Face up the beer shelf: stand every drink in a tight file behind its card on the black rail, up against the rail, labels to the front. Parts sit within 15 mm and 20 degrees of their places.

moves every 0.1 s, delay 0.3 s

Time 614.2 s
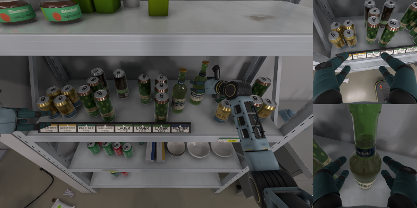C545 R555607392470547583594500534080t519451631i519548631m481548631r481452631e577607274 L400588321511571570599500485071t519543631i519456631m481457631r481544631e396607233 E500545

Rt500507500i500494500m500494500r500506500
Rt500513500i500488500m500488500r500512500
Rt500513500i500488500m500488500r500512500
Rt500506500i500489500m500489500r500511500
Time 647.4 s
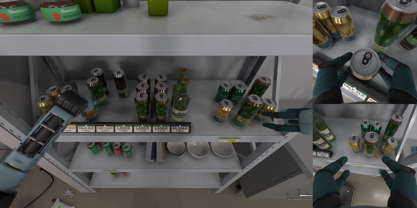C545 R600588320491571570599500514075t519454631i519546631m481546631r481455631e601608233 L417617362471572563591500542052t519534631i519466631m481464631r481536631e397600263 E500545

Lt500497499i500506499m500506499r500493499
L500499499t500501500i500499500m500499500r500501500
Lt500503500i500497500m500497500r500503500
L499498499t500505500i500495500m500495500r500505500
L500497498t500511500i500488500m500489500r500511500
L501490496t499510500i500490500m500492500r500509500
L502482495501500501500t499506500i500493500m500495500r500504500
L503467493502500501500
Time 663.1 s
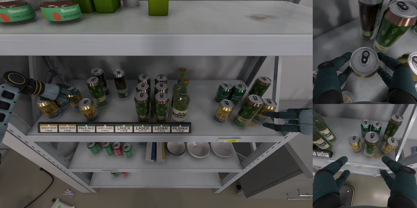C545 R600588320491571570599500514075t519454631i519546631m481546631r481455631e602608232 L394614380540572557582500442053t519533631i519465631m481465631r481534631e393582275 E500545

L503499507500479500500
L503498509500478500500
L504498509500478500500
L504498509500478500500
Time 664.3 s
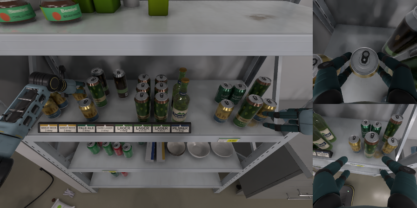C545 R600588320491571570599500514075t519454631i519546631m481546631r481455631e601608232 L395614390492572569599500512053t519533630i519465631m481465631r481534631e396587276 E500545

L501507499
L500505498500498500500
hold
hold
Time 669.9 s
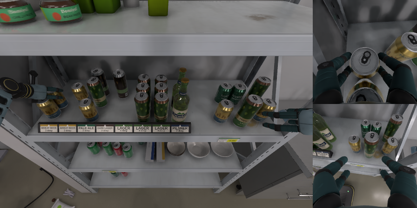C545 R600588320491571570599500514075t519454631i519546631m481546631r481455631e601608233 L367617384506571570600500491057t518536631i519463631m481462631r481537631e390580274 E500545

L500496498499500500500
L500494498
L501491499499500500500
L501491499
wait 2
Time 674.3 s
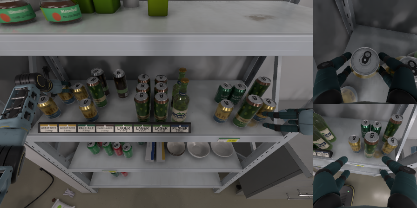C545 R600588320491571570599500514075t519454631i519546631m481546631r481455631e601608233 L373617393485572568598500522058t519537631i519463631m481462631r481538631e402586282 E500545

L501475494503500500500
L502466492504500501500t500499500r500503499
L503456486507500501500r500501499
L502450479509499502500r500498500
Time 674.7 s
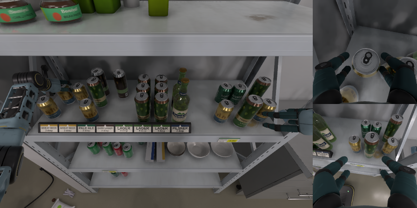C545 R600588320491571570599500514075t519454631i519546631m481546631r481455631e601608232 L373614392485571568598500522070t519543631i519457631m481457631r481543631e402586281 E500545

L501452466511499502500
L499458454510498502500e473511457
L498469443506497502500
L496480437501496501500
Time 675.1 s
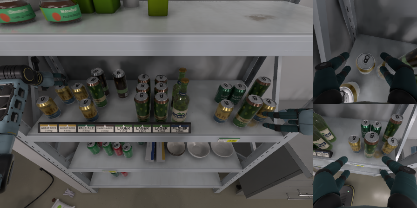C545 R600588320491571570599500514075t519454631i519546631m481546631r481455631e601608232 L374600387483565574597500523069t519542631i519457631m481457631r481544631e397588276 E500545

L495489437495494499500
L494494441492493497500
L494497453491494497500
L496499465493495498500
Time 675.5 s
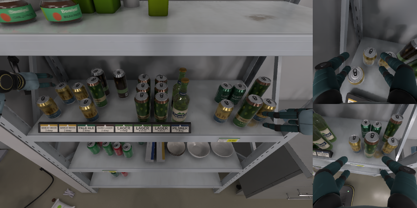C545 R600588320491571570599500514075t519454631i519546631m481546631r481455631e601608233 L373589369479560577596500527069t519542631i519457631m481457631r481543631e389591261 E500545

L497500479
L499501489497498499500
hold
hold
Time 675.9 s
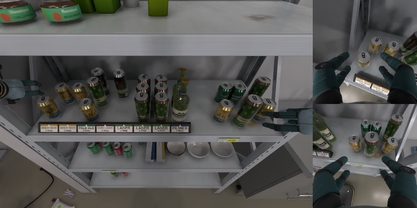C545 R600588321491571570599500514075t519454631i519546631m481546631r481455631e601608233 L371589355476566571595500532069t519542631i519457631m481457631r481543631e385592250 E500545

hold
L498505504t500505500i500496500m500496500r500504500
L496513510499500500500
L493523518i500496500m500496500
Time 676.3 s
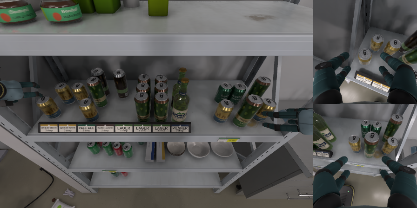C545 R600588321491571570599500514075t519454631i519546631m481546631r481455631e601608233 L371589352475568569594500534069t519542631i519457631m481457631r481543631e385592249 E500545

L492531522498500499500
L491537523e506503512
L492540521499500499500
L493542517499500500500
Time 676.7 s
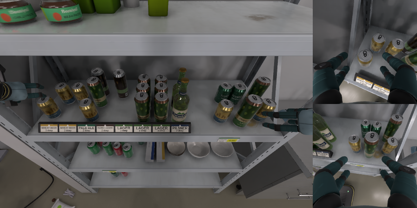C545 R600588321491571570599500514075t519454631i519546631m481546631r481455631e601608233 L369594357475569568594500534077t519547631i519454631m481454631r481546631e385592251 E500545

L495541514499500500500
L497535509
L498527505
L499516502
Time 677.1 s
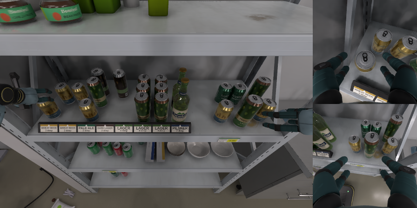C545 R600588320491571570599500514075t519454631i519546631m481546631r481455631e601608233 L366608364476571567594500534078t519547631i519453631m481453631r481546631e388594255 E500545

L500508500
L500502499500500500500
hold
hold
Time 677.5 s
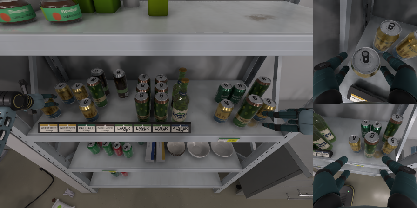C545 R600588320491571570599500514075t519454631i519546631m481546631r481455631e601608233 L365617366476571566594500534078t519547631i519453631m481453631r481546631e390596256 E500545

Lt500493500i500506500m500505500r500494500
Lt500487500i500512500m500511500r500488500
Li500512500m500511500
Lt500494500i500511500m500511500r500489500
Li500503500m500503500r500497500
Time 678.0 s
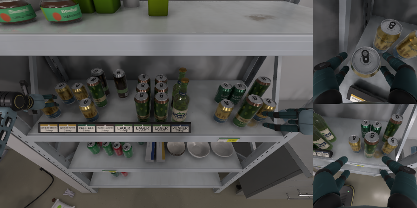C545 R600588320491571570599500514075t519454631i519546631m481546631r481455631e601608233 L365617366476571566594500534076t519546631i519454631m481454631r481546631e390596256 E500545

Lt500492499i500512498m500511498r500488498
Lt500485497i500522496m500520496r500478496
Lt500484497i500524495m500522495r500476495
Lm500521496
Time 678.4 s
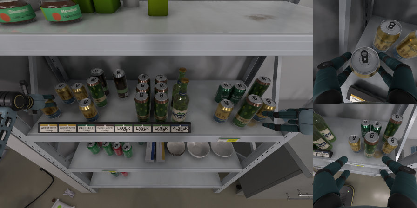C545 R600588320491571570599500514075t519454631i519546631m481546631r481455631e601608233 L365617366476571566594500534056t519536631i519464631m481465631r481536631e390596256 E500545

L500497499
L500495499
L500492499499500500500
L501490498
L501492498
hold
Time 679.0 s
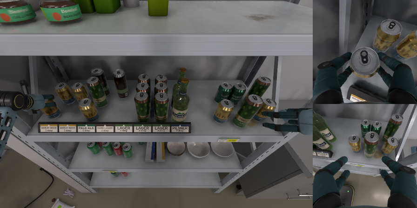C545 R600588320491571570599500514075t519454631i519546631m481546631r481455631e601608233 L365617366476571566594500534054t519535630i519465631m481465631r481535631e390596256 E500545

L501496498
hold
hold
hold
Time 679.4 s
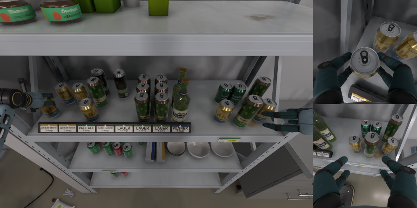C545 R600588320491571570599500514075t519454631i519546631m481546631r481455631e602608233 L365615366476572565594500534054t519535630i519465631m481465631r481535631e390595257 E500545

L503498500500504500500
L505498501500508500500
L507498504500512500500
L508498506501516500500
L509498508501519500500
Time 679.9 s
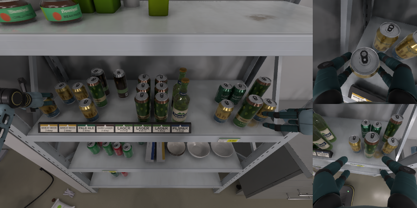C545 R600588320491571570599500514075t519454631i519546631m481546631r481455631e602608233 L366614366477572566594500533054t519535630i519465631m481465631r481535631e390595257 E500545

L510498510500521500500
L511498512500521500500
L511498513500520500500
L509499511501516500500
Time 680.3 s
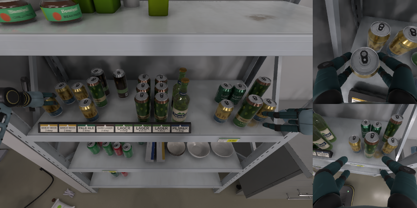C545 R600588320491571570599500514075t519454631i519546631m481546631r481455631e602608233 L368615369488572569599500517054t519535630i519465631m481465631r481535631e389594258 E500545

L507500508501511500500
L505504504501507500500
L503506501
L501505499500501500500
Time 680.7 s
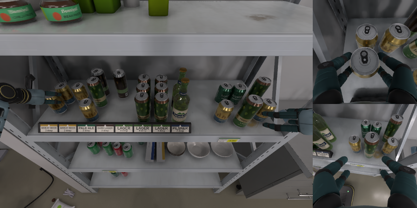C545 R600588320491571570599500514075t519454631i519546631m481546631r481455631e602608232 L372615373505572569600500493054t519535630i519465631m481465631r481535631e390591263 E500545

hold
hold
hold
hold
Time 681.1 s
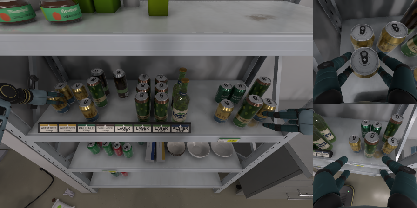C545 R600588320491571570599500514075t519454631i519546631m481546631r481455631e601608232 L373617375509572569599500487054t519535630i519465631m481465631r481535631e391591265 E500545

Lt500493499i500512498m500511498r500489498
Lt500499500i500501500m500500501r500499500
Lt500502500i500498500m500498500r500502500
Lt500504500i500496500m500496500r500504500
L500498499t500510500i500490500m500490500r500510500
L500496499t500511500i500489500r500511500
L500489498t499508500i500493500m500493500r500507500
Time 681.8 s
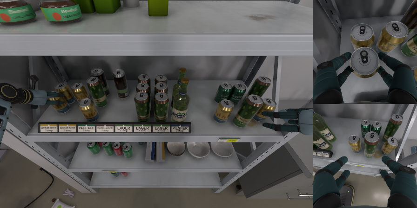C545 R600588320491571570599500514075t519454631i519546631m481546631r481455631e601608233 L373617375509572569599500487058t519537630i519462631m481463631r481537631e391591265 E500545

L500479496502500500500t499502501i500498500
L500464492504500499500
L501451489507500499500t500499500e488492488
L507445485510501498500
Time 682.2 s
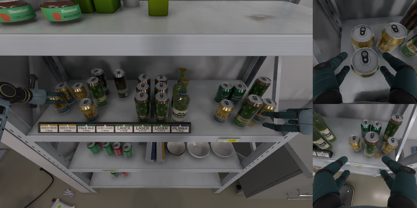C545 R600588320491571570599500514075t519454631i519546631m481546631r481455631e601608233 L373615375509572569599500487078t519547631i519453631m481454631r481546631e391591265 E500545

L515447484512502499500
L529457486511503498500
L542468491510504498500
L555481497507505498500
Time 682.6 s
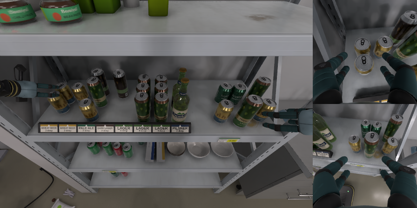C545 R600588320491571570599500514075t519454631i519546631m481546631r481455631e601608233 L373602372509567574599500488076t518546631i519454631m481454631r481546631e387589261 E500545

L564491502504506499500
L569496506502507499500
L569498510501508500500
L567499515501511500500
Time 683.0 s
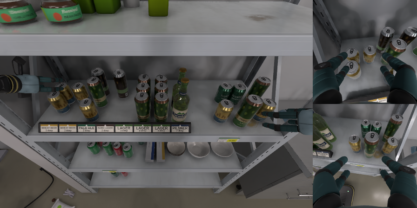C545 R600588321491571570599500514075t519454631i519546631m481546631r481455631e601608233 L388589370514557581599500483076t518546631i519454631m481454631r481546631e387592257 E500545

L565499521500514500500
L561500528500517499500
L557499534500519499500
L552499536501520499500
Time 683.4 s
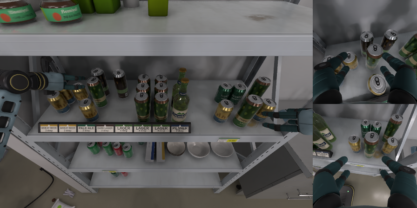C545 R600588320491571570599500514075t519454631i519546631m481546631r481455631e601608233 L408589373520556580597501476076t518546631i519454631m481454631r481546631e391595262 E500545

L547499536501519500500
L538499529501516500500
L528498521501512500500
L516498511
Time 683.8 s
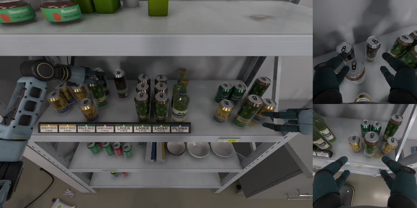C545 R600588320491571570599500513075t519454631i519546631m481546631r481455631e601608233 L430589385538557573589500454076t518546631i519454631m481454631r481546631e400593275 E500545

hold
L501499500500501500500
L499500499
hold
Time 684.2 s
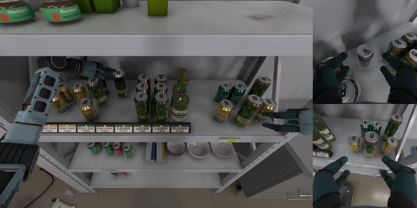C545 R599588320491571570599500514075t519454631i519546631m481546631r481455631e601608232 L440589392548556568582500442076t518546631i519454631m481454631r481546631e408588284 E500545

hold
L504503505498500501500
L508507511496500503500
L513514519493500505500
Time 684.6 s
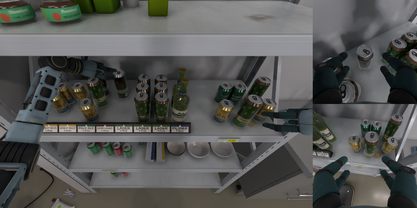C545 R600588320491571570599500514075t519454631i519546631m481546631r481455631e601608232 L440589392548556567581500442076t518546631i519454631m481454631r481546631e408588285 E500545

L516520523492499506500
L518526524492499506500
L516528522492499506500
L512526515494499505500
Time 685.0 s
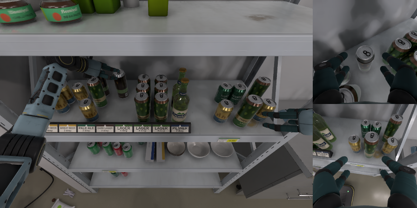C545 R600588320491571570599500514075t519454631i519546631m481546631r481455631e601608233 L442591396547560565581500442076t518546631i519454631m481454631r481546631e412585289 E500545

L507521508
L503513503499500502500
hold
hold
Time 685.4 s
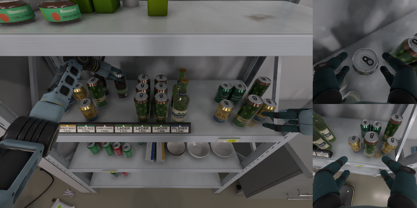C545 R599588320491571570599500514075t519454631i519546631m481546631r481455631e601608232 L448601404542570558582499442076t518546631i519454631m481454631r481546631e421577296 E500545

hold
hold
Lt500493500i500506500m500505500r500495500
Lt500487500i500512500m500511500r500488500
Lt500487500i500512500m500511500
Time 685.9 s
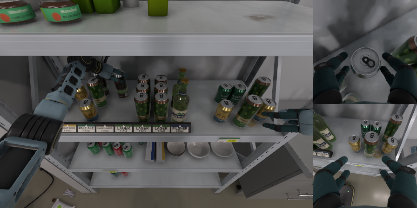C545 R600588320491571570599500514075t519454631i519546631m481546631r481455631e601608232 L448604405541570558581500442076t518546631i519454631m481454631r481546631e424576297 E500545

Lt500495500i500511500m500511500r500489500
Lt500502500i500505500m500505500r500495500
Lt500495499i500506499m500506499r500494499
Lt500486498i500516497m500516497r500482497
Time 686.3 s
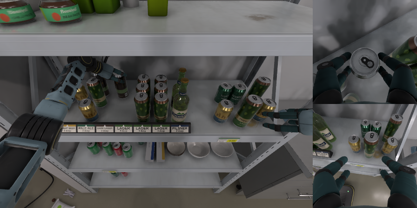C545 R600588320491571570599500514075t519454631i519546631m481546631r481455631e601608232 L448604405541570558581500442058t518536631i519462631m481461631r481538631e423576297 E500545

Lt500479496i500526494m500526494r500471493
Lt500480496i500528493m500528493r500470492
L499497498499500500500m500529493
L499495498
L499492498499500501500i500528492
L499490498
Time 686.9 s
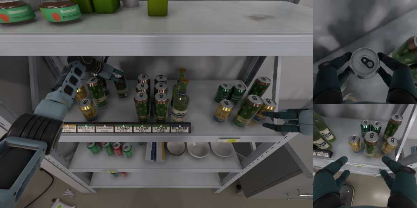C545 R599588320491571570599500514075t519454631i519546631m481546631r481455631e601608232 L448604405541570558581500442052t519534630i519465631m481464631r481535631e423576297 E500545

hold
hold
L500495496500500500500
hold
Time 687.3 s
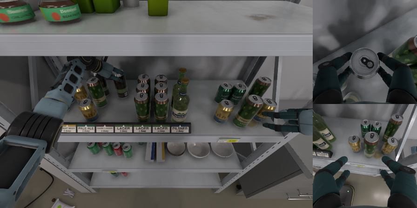C545 R600588320491571570599500514075t519454631i519546631m481546631r481455631e601608232 L448603405540572557582500442052t519533630i519465631m481464631r481535631e424574297 E500545

hold
hold
L500497496500496500500
L500497493500492500500
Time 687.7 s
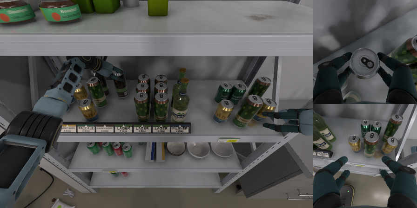C545 R600588320491571570599500514075t519454631i519546631m481546631r481455631e601608232 L448601405540572557582500442052t519533630i519465631m481464631r481535631e424574297 E500545

L500498489499487500500
L501498486500483500500
L502498484500479500500
L503498483500477500500
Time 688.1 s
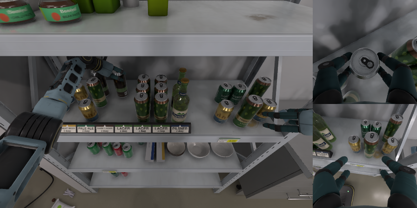C545 R600588320491571570599500514075t519454631i519546631m481546631r481455631e601608232 L448601404538572558584500445052t519533630i519465631m481464631r481535631e423576296 E500545

L502498483500476500500e495515491
L502498483500476500500e498512493
L502498484500476500500e502509496
L502498483500475500500e506508498
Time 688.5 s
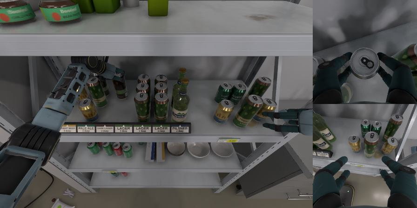C545 R600588320491571570599500514075t519454631i519546631m481546631r481455631e601608232 L449601400524572565594500466052t519533630i519465631m481464631r481535631e420583292 E500545

L502498484500475500500e510506500
L503498484500475500500e513505501
L503498484500475500500e515502503
L503498484500475500500
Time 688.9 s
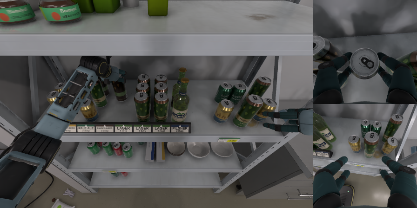C545 R600588320491571570599500514075t519454631i519546631m481546631r481455631e601608232 L449601395504572569600500494052t519533630i519465631m481464631r481535631e419587290 E500545

L502498484500475500500
L502498484500475500500
L502498485500475500500
L502498485499475501500
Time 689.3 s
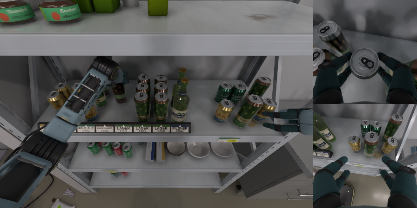C545 R600588320491571570599500514075t519454631i519546631m481546631r481455631e601608232 L450601390485572567597500523052t519534630i519465631m481464631r481535631e423589290 E500545

L501498485499475501500
L502498484499475501500
L502498485500476500500
L502498485500477500500
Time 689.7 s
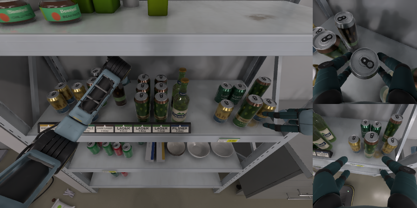C545 R600588320491571570599500514075t519454631i519546631m481546631r481455631e601608232 L450601386466572560587499550052t519533630i519465631m481464631r481535631e430589292 E500545

L501500487499480500500e525493504
L500501489499484501500e524496502
L500504493499490501500e519500498
L500507495e513503497
